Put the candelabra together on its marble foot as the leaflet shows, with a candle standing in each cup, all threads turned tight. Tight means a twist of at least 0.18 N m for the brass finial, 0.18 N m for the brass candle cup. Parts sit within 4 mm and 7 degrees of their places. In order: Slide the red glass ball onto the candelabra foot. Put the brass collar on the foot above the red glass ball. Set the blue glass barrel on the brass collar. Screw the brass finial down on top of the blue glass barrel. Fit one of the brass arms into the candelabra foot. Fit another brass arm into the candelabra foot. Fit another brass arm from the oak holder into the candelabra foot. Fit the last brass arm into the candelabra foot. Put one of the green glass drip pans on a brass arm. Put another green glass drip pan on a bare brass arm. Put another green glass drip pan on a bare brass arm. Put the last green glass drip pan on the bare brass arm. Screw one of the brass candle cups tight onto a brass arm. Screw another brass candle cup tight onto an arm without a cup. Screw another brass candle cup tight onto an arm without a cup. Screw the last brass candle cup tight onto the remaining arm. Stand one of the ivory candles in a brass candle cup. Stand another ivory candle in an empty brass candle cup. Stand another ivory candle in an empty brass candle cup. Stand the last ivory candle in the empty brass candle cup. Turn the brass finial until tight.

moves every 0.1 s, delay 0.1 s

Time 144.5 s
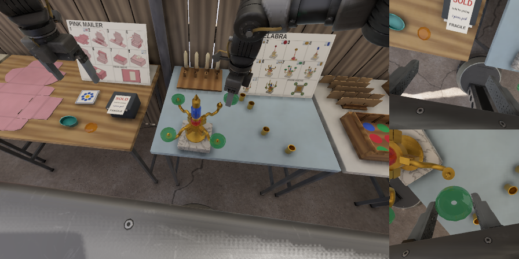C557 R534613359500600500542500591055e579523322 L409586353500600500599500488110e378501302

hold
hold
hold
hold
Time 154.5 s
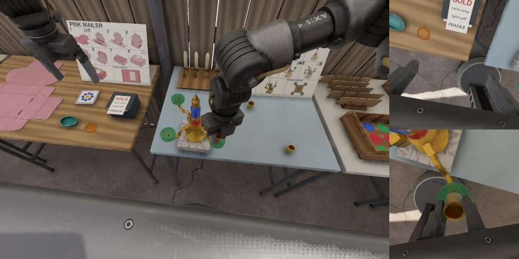C557 R520620319500600499598500518029e576525323 L409586353500600500599500488110e377501302

R500502501500567499500e500506502
R500502501500567499500
R500502501500566499500
R500502501499566499500e500506502
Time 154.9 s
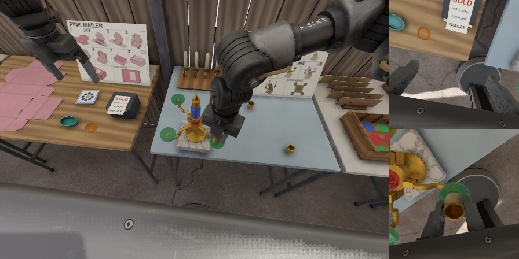C557 R520620319499600500578501437029e577527324 L409586353500600500599500488110e378501302

R501503501499567499500e496494499
R501503501499566499500
R501503501499567499500e496499500
R501502501498568499500
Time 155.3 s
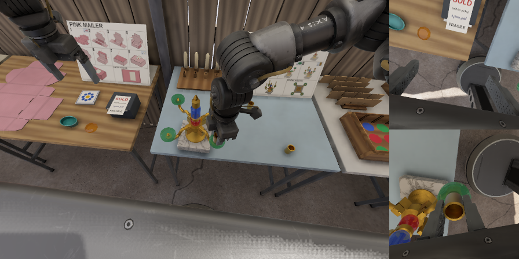C557 R520620319499600501501501400029e576527323 L409586353500600500599500488110e378501302

R501502501499566499500
R500502501499567500500e500508502
R500502501500562500500
R500502501500543500500
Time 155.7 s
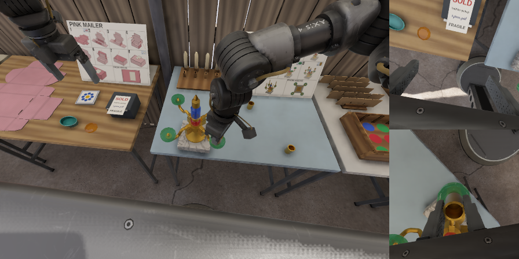C557 R520620319499600501426500433029e577529324 L409586353500600500599500488110e377501302

R500502501500520500500
hold
hold
R500502501500501499510
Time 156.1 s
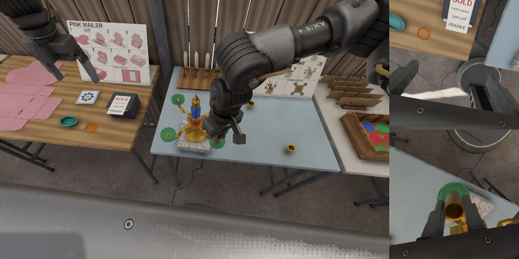C557 R520620319499600501416500446029e577529324 L409586353500600500599500488110e377501302

R500502501500501499508
hold
hold
R500499500500496500500
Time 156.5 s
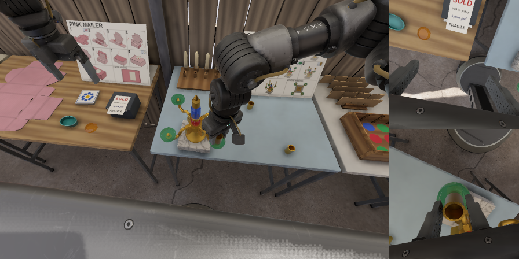C557 R520621319500600501415500447037e576530324 L409586353500600500599500488110e378501301

R500498500500475500500
R500498500499452500500e498492498
R500499501499437499500
R500499501500434499500
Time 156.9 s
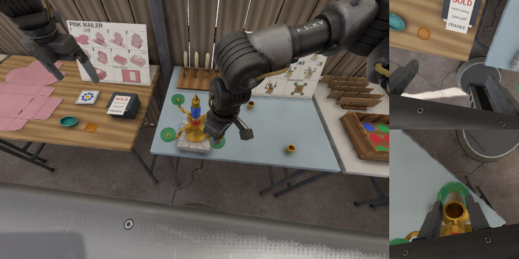C557 R520621319500600500451500413037e576527323 L409586353500600500599500488110e377501302

R500500500500433500500
R500500499500433500500e498492498
R501500499500432500500
R500500500500432500500
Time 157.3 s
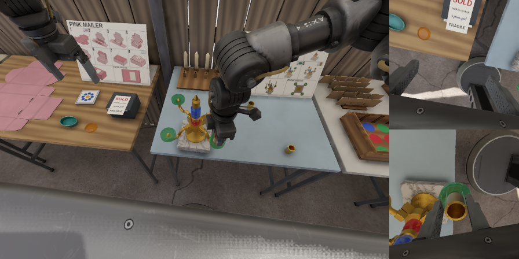C557 R520620319500600500537500407037e575525323 L409586353500600500599500488110e377501302

R500500500500432500500
R500500500500433500500e498493498
R501500500500433500500
R501499500500433500500e497491497
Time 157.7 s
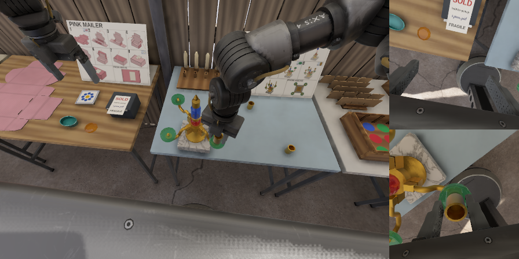C557 R520620319500600500595500470037e574523322 L409586353500600500599500488110e378501301

R500499500500433500500
R500500500500433500500
R500500500500432500500e496491497
R500500500500432500500
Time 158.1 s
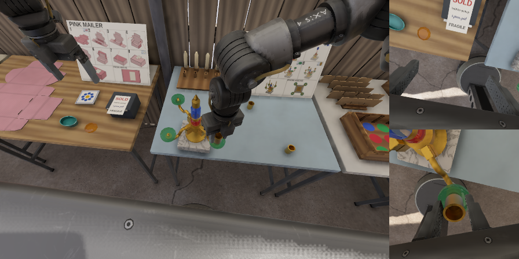C557 R520620319500600500584500555037e573520321 L409586353500600500599500488110e378501302

R500500500500432500500
R500500499500433500500
R500500500500433500500e496493497
R500500500500433500500
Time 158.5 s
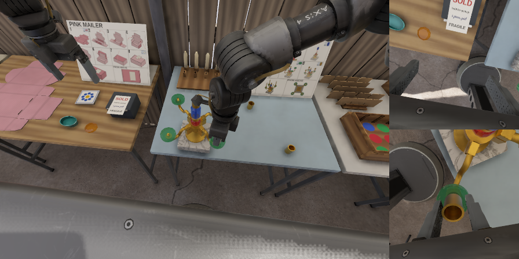C557 R520620319500600500510500599037e572517320 L409586353500600500599500488110e378501302

R500500500500433500500
R500499500500437500463
R501500500500457500500
R500500500500481500500
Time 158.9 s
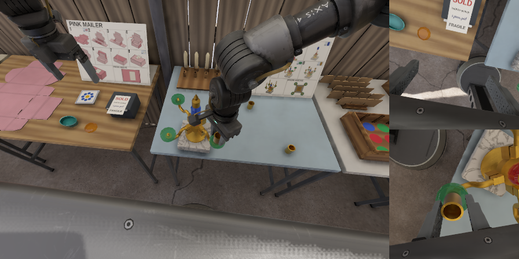C557 R520620319500600500437500577030e571515320 L409586353500600500599500488110e378501302

hold
R499500500500504500500e497497499
R499500500500525500500
R500500501500548500500
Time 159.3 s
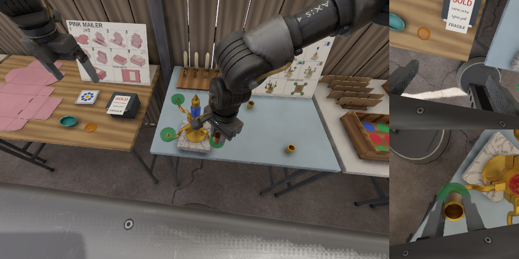C557 R520620319500600500442500581029e570515319 L409586353500600500599500488110e378501302

R500500501500563500500
R500500501500567500500e503507503
R500501501500568500500
R500501501501568500500
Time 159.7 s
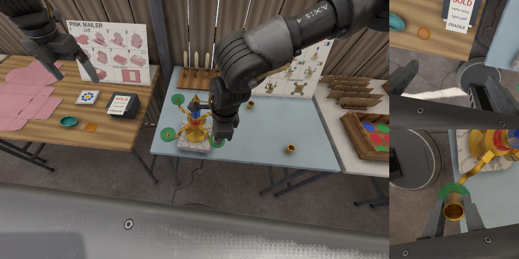C557 R520620319500600500522500598029e572518321 L409586353500600500599500488110e377501302

R500501501501568500500e503507502
R500501501500567500500
R500501501500568500500
R500501501500567500500e501506502
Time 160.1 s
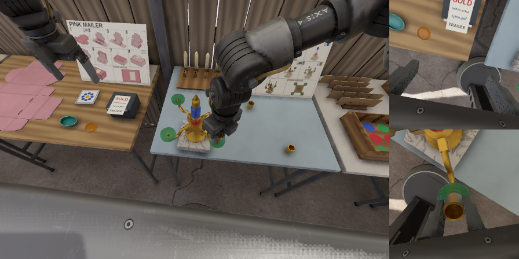C557 R520620319500600500590500544029e574520322 L409586353500600500599500488110e378501302

R500501501500567499500
R500501501500567499500
R500501500500568499500
R500501500500567500500e501507502
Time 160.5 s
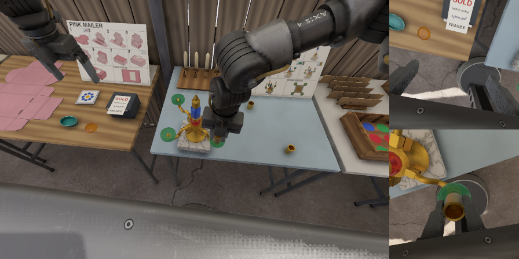C557 R520620319500600500591500458029e574523322 L409586353500600500599500488110e378501302

R500501500500567500500
R500501500500567500500
R500501500500567500500
R500501500499567500500e500506501
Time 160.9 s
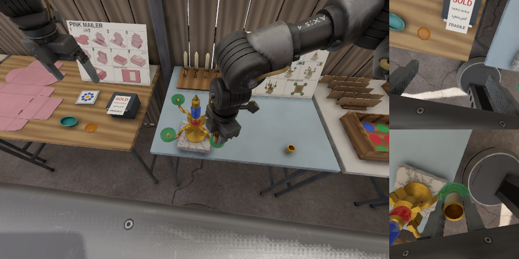C557 R520621319500600501525501403029e576526323 L409586353500600500599500488110e378501302

R501501500499567500500
R501501500499567499500
R500501500499567499500
R500501500499564500500e500504501
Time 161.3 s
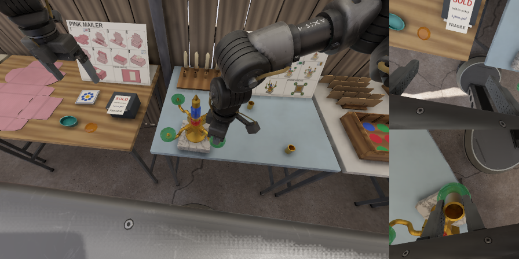C557 R520620319500600500441500419029e576528324 L409586353500600500599500488110e378501302

R500501500500543500500
R500501500500519500500
R500500500
hold
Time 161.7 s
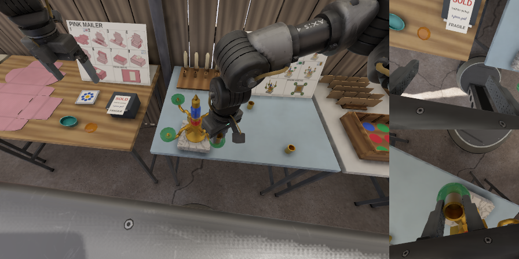C557 R520620319500600500415500447029e576528324 L409586353500600500599500488110e378501302

hold
R500500500500500500510
R500500500500500500508
hold
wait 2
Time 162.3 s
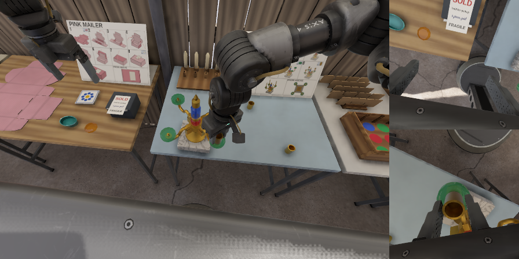C557 R520620319500600500415500447037e576528324 L409586353500600500599500488110e378501301

hold
R501500500500487500500
R500500500500464499500
R500500500500444499500
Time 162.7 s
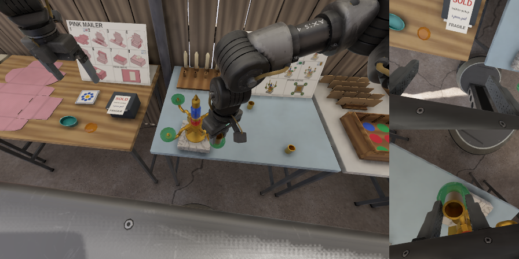C557 R520620319500600500427500432037e576528324 L409586353500600500599500488110e378501301

R500500499500435500500
R500500499500433500500e499495499
R500500500500432500500
R500500500500432500500e496491498
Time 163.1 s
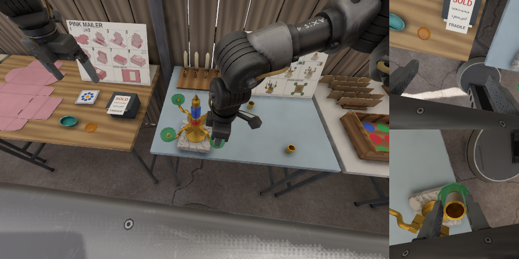C557 R520621319500600500505500400037e575527323 L409586353500600500599500488110e377501302

R500500500500432500500
R500500500500432500500
R500500500500432500500
R501500500500434500500e497492497
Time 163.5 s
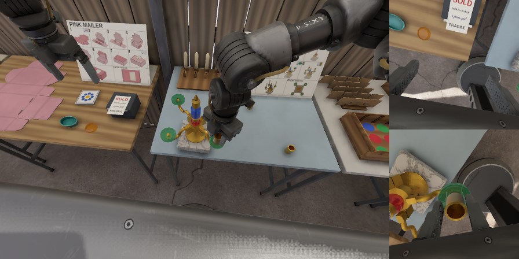C557 R520621319500600500581500441037e575524323 L409587353500600500599500488110e378501302

R501500500500433500500
R500499500500432500500
R500499500500432500500
R500500500500433500500e497493498
